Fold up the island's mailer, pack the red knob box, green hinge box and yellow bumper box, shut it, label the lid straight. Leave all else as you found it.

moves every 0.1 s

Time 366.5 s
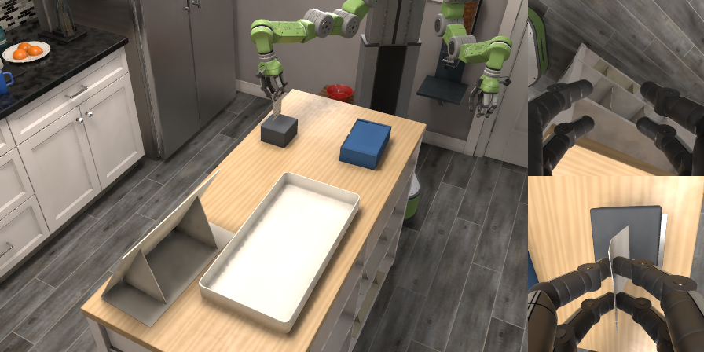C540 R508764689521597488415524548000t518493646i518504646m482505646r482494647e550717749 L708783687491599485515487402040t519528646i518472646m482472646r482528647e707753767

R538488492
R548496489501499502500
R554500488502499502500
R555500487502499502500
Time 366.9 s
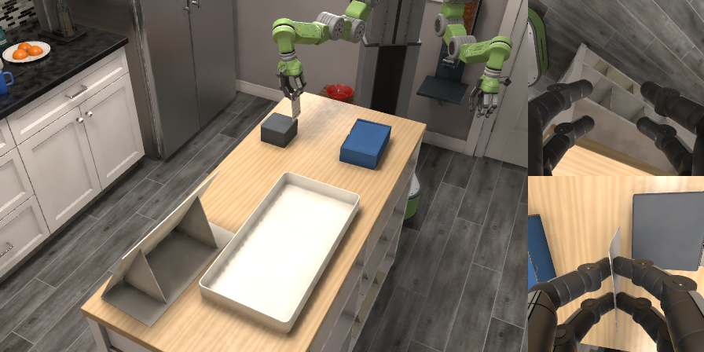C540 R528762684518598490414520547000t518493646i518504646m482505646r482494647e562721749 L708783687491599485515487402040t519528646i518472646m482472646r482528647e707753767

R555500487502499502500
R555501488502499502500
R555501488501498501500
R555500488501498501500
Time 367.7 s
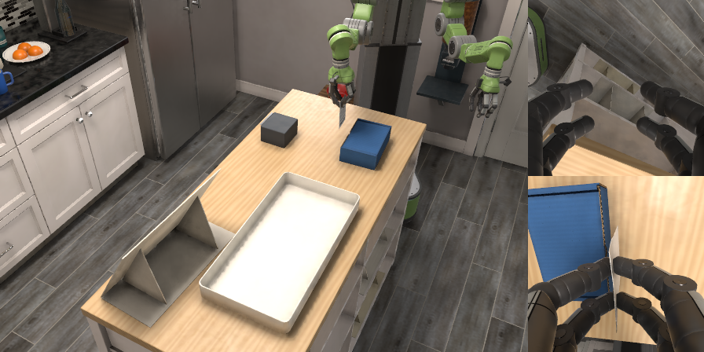C540 R572763673511599494411513545000t518493646i518504646m482505646r482494647e586725747 L708783687491599485515487402040t519528646i518472646m482472646r482528647e707753767

R551501488501499502500e523504490
R548501487501499501500e521503488 Le500499498
R543503486
R538503485
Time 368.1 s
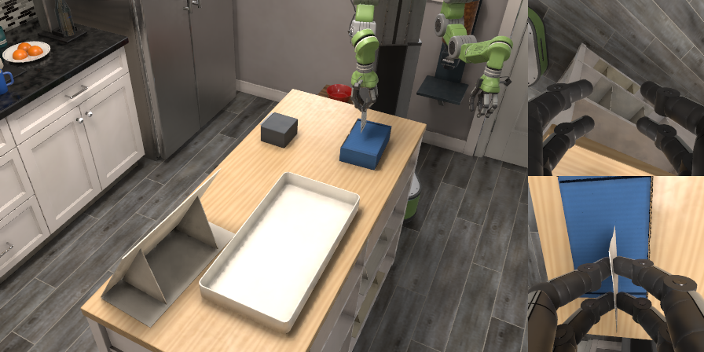C540 R591764667509599496411510544000t518493646i518504646m482505646r482494647e595727743 L709783687491599485515487402040t519528646i518472646m482472646r482528647e707753767

R536504485
R532504486
R521502492
hold
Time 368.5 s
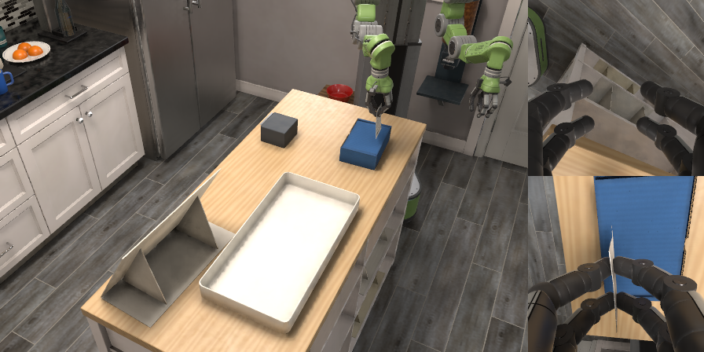C540 R602766662509599496411510544000t518493646i518504646m482505646r482494647e601728738 L709783687491599485515487402040t519528646i518472646m482472646r482528647e707753767

hold
hold
hold
hold
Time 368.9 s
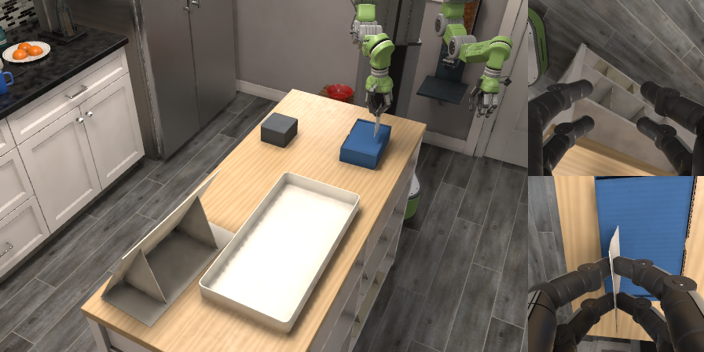C540 R602766662510599496411511544000t518493646i518504646m482505646r482494647e601728738 L708783687491598485515487402040t519528646i518472646m482472646r482528647e707753767

R499500501
R498501501
hold
hold
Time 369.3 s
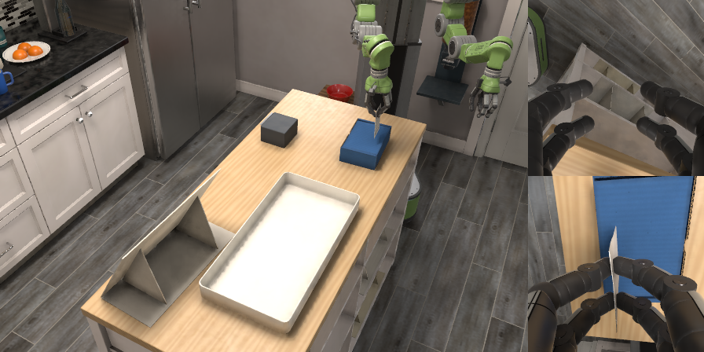C540 R602766662510599496411511544000t518493646i518504646m482505646r482494647e600728738 L709783687491599485515487402040t519528646i518472646m482472646r482528647e707753767

hold
R501499501
R502499501500499500500 B500500498
R504499501 B501501496
R506499500500499500500 B501501494
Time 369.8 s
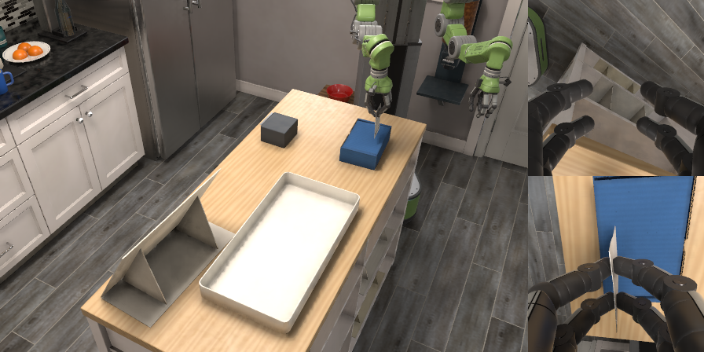C540 R602766662510599496411511544000t518493646i518504646m482505646r482494647e600728738 L708783687491598485515487402040t519528646i518472646m482472646r482528647e707753767

R508499500500498500500 B502502492
R510499499500497500500 B502502489
R512499499499497500500 B502503487
R514499499499497500500 B502503486
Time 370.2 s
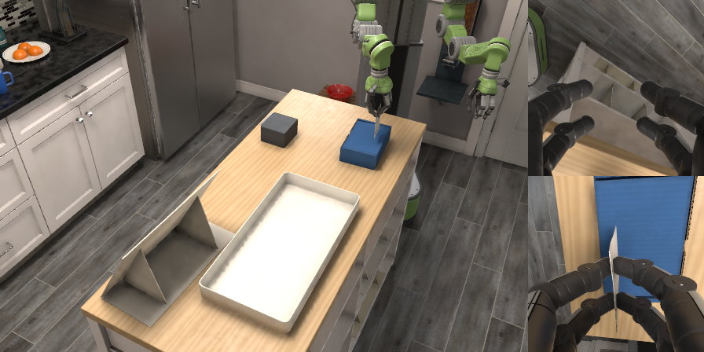C540 R602766662510599496410511543000t518493646i518504646m482505646r482494647e600728738 L705783685490599486512487402040t519528646i518472646m482472646r482528647e706753764

R514499500500497500500i500477487m500476487r500526485 B503503484
R516499499500497500500 B504504482
R518500498500496500500 B504504480
R519499498500496500500 B505504478
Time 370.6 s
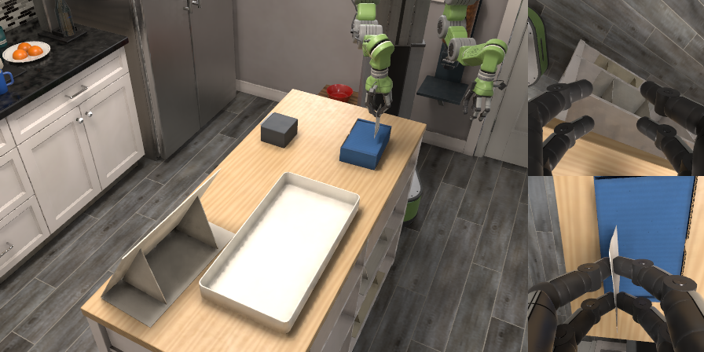C540 R602767662510599496411511543000t518493646i518504646m482505647r482495647e601728739 L699783681490599486507487401040t519528646i518472646m482472646r482528647e705753761

R522498499500495500500 B506504477
R523498499499495500500 B507504476
R525499499499495500500 B507504476
R524499498500496500500 B506504476
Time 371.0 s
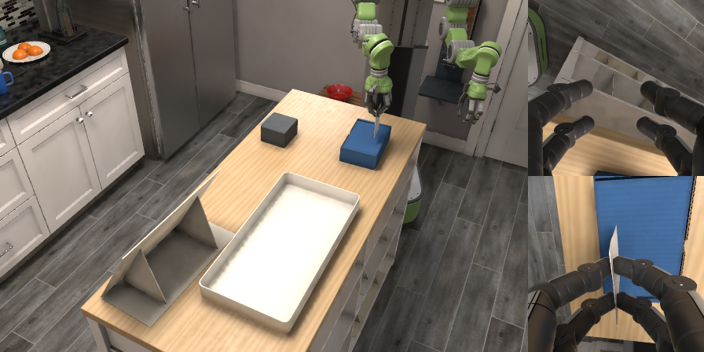C540 R602766662510599495411511543000t518493646i518503646m482505647r482495647e602727739 L692783676489599487500487401040t519528646i518472646m482472646r482528647e703753756

R524499498500495500500 B505504476
R522499499500495500500 B505505474
R523499501500495500500 B505507472
R526499500500495500500 B504509473
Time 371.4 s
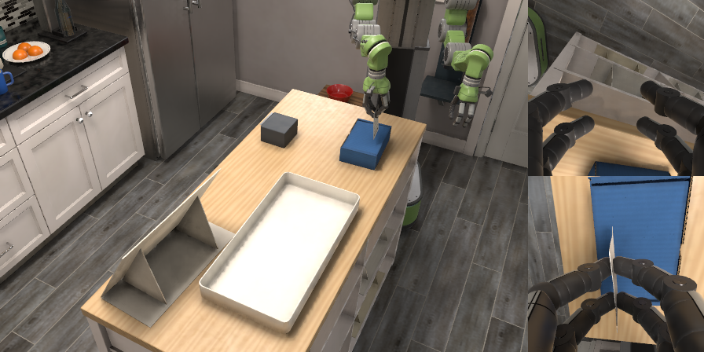C540 R599767661510599496411511543000t518493646i518503646m482505647r482495647e602726739 L681783671488599488493487401040t519528646i518472646m482472646r482528647e699753751

R529498500499495500500 B502509475
R530498501499496501500 B501507478
R526497503500496501500 B501505480
R520498503500496500500 B502504481
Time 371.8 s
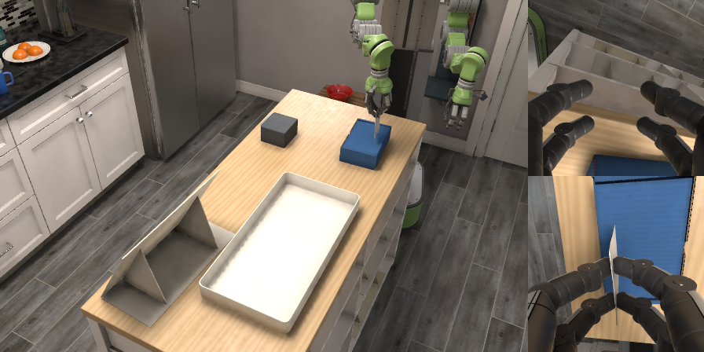C540 R602766661509599495411510544000t518493646i518503646m482505647r482495647e604726741 L675783668487598489486487402040t519528646i518472646m482472646r482528647e698753746

R515501500500496499500 B501503482
R512504497500496499500 B501502484
R509503496500496500500 B502501485
R509501497500497500500 B504501485
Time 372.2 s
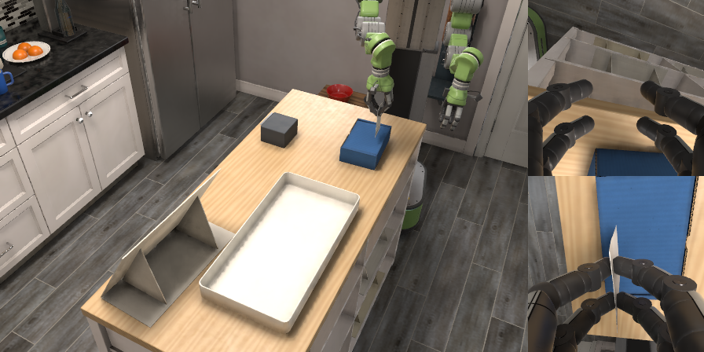C540 R603766663509599495411510543000t518493646i518503646m482505647r482495647e603725740 L669783667486598489481487403040t519528646i518472646m482472646r482528647e695753742

R510501497500498500500 B504501486
R510500497500498500500 B504502487
R508500498500498500500 B504502490
R506500500 B503502492
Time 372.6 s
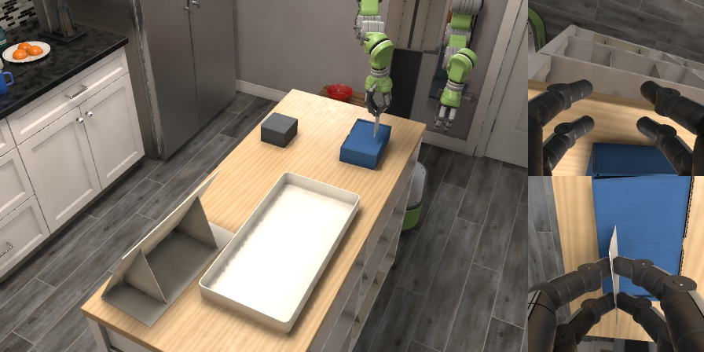C540 R601766662509599496411510544000t518493646i518503646m482505647r482495647e603725739 L664783665486599490478487403040t519528646i518472646m482472646r482528647e692753739

R504500501499499500500 B502501495
R502499502
hold
hold
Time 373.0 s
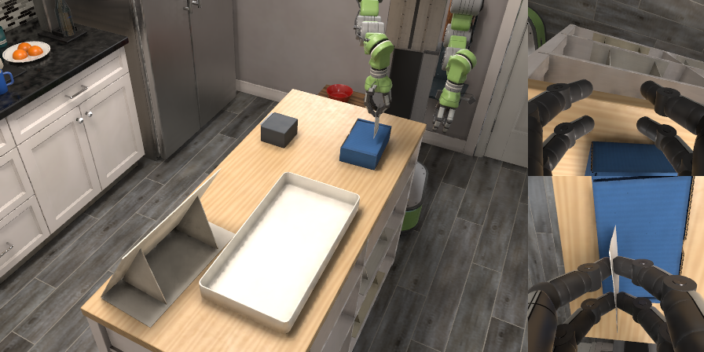C540 R601766662509599495411510544000t518493646i518503646m482505647r482495647e603725740 L663783664486598490477487404040t519528646i518472646m482472646r482528647e692753739

hold
hold
R505507499499499498500 L490499497502502502500t500497500i500503500m500503500r500497500
R508513499498498495500 L480499493503503503500t500496500i500505500m500505500r500495500
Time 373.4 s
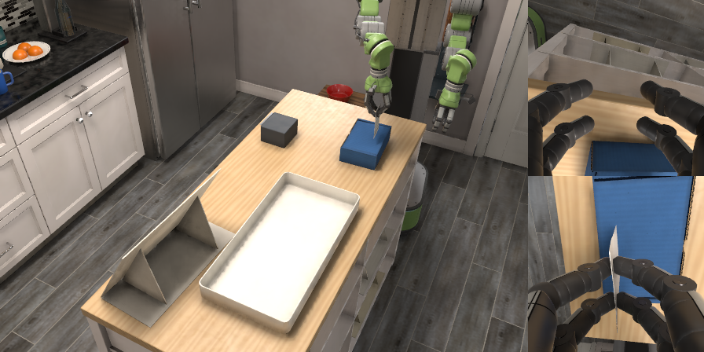C540 R602767662510599495411512543000t518493646i518503646m482505647r482495647e603726740 L662783664485598491476488404040t519528646i518472646m482473646r482528647e691752737

R505516500497499494500 L475499491504504504500t500496500
R498514502497499494500 L474499491504504504500t500496500i500505500m500505500r500495500
R490512506497499494500 L474498492504504505500t500498500i500503499m500503499r500496499
R485510509497500494500 L475498492504504505500t500490497i500515495m500514495r500485495
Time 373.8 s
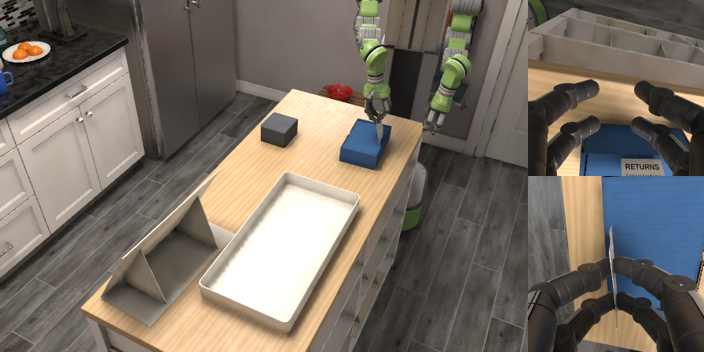C540 R602773662519598491411521541000t518493646i518503646m482505647r482495647e600733742 L651783660479598499471492405029t519523646i518478646m482478646r482522646e687749729

R484512510m499475486 L476498492504504505500t500499500i500502500m500502500r500498500
R485513509 L476498492503504505500t500493498i500511497m500511497r500489497
R486515508 L476498491503504505500t500503502i500494503m500494503r500507503
R487515507 L475499491504504505500r500506502
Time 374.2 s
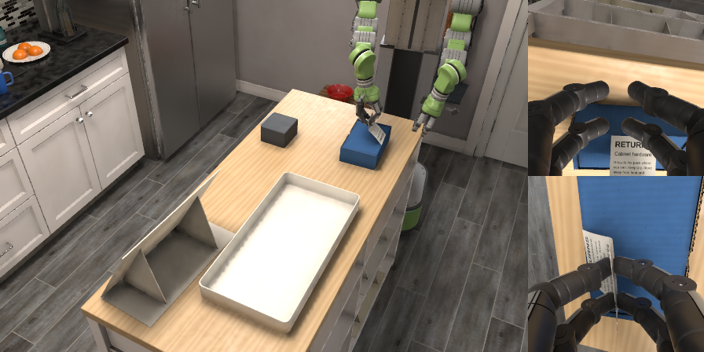C540 R596779665522597489412524541000t518493646i518503646m482505647r482495647e597738745 L640783656473596506466496406015t519517645i518486644m482486644r482513644e683746721

R489517507 L475499491504504505500
R490517506 L476499492503504505500
R492517506 L476498492503504505500
R493515505 L477498492503504504500
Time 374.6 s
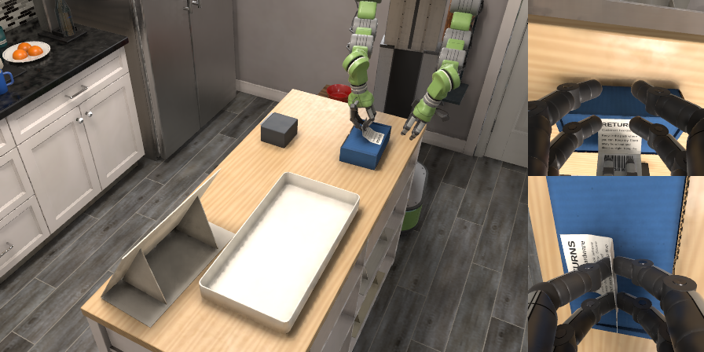C540 R591786667522597490412524541000t518493646i518503646m482505647r482495647e595742747 L630782652468594514460500408025t519520647i518480647m482479647r482521647e678741714

R496509504 L486499495
R499503502 L495499499500501502500
hold
hold
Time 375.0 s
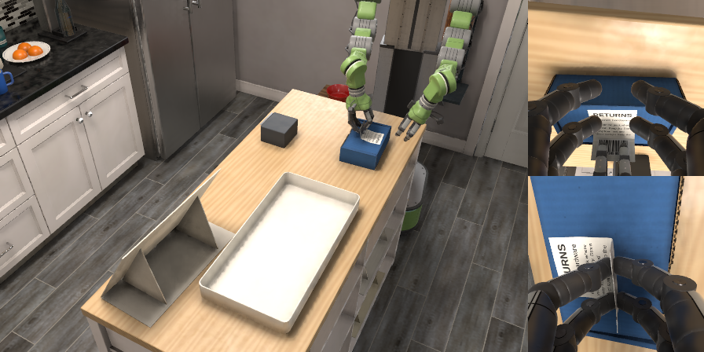C540 R590789668522597490412524541000t518493646i518503646m482505647r482495647e595744748 L626782650466592517458501409025t519520647i518480647m482479647r482521647e676739711

hold
L501500501
hold
L501499502
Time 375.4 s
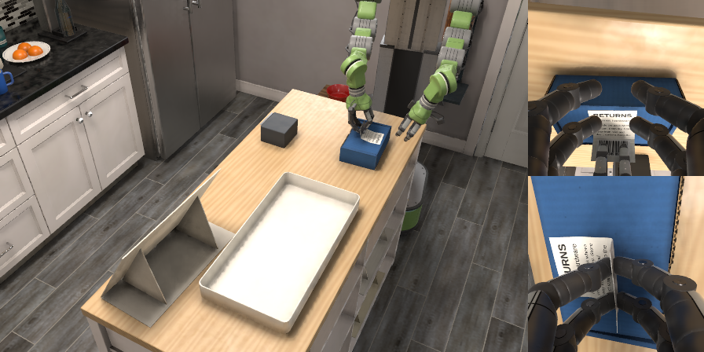C540 R590789668522597490412524541000t518493646i518503646m482505647r482495647e595744748 L626782650466592516458500409025t519520647i518480647m482479647r482521647e676739711

hold
hold
hold
L481504512
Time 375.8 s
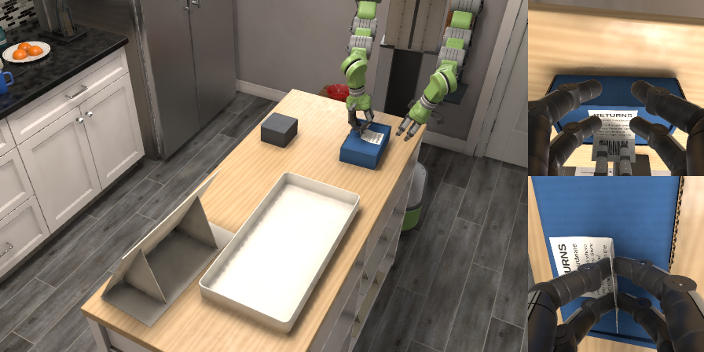C540 R590789668522597490412524541000t518493646i518503646m482505647r482495647e595744748 L626782651466592516458500409025t519520647i518480647m482479647r482521647e676739711

L462509522
L454512526
L457511523
L467512518
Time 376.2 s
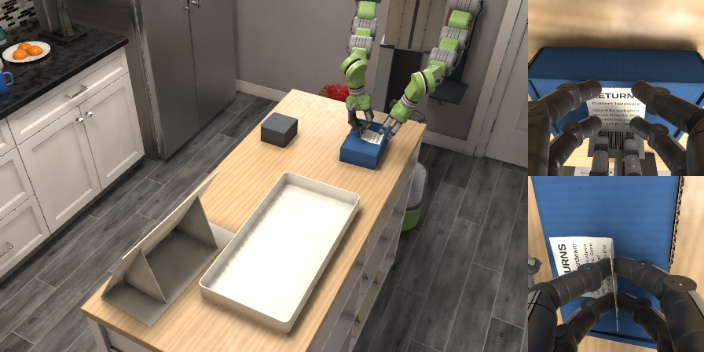C540 R590789668522597490412524541000t518493646i518503646m482505647r482495647e595744748 L609787659466593517458501409025t519520647i518480647m482479647r482521647e669743715

L479513513
L490512507
L497510503
L501507502t500501500
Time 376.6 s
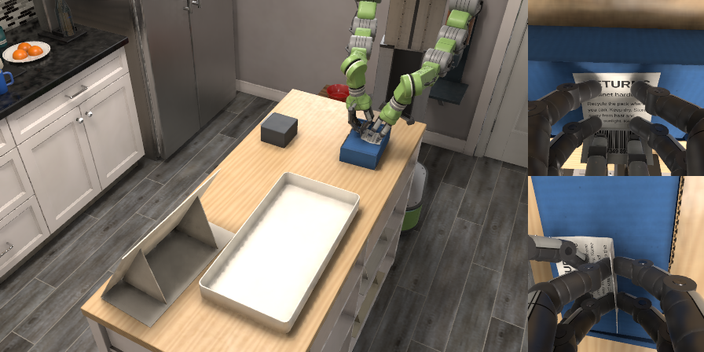C540 R590789668522597490412524541000t518493646i518504646m482505647r482495647e595744748 L603791662466593516458500409024t519520646i518479647m482479647r482521647e666745717

Rt501514493i499478487r499525486 L501506502
Li500499500
Lt500502501
Rt500511495i499483491m499481490r499519490
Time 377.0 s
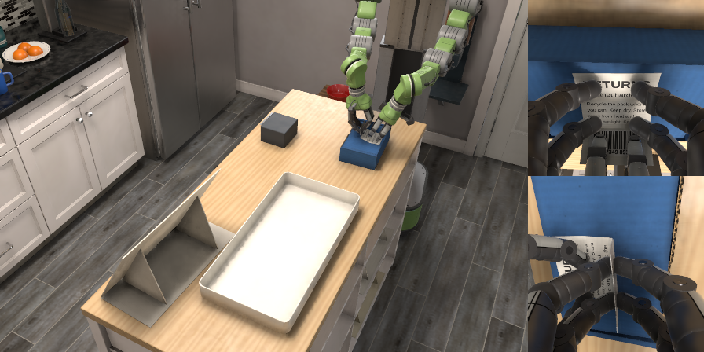C540 R590789668522597490412524541000t519493646i518504646m482505647r482495647e595744748 L603791662466593516458500409025t518520646i518479646m482479647r482521647e666745717

R500499501t500504498i500494497m500493497r500507497 Li500499501
R499499501t500499500i500501500m500501500r500499500
R498500502t500499500i500501500r500499500
R498500502t500498500i500501500m500502500r500498500 Lt500503501
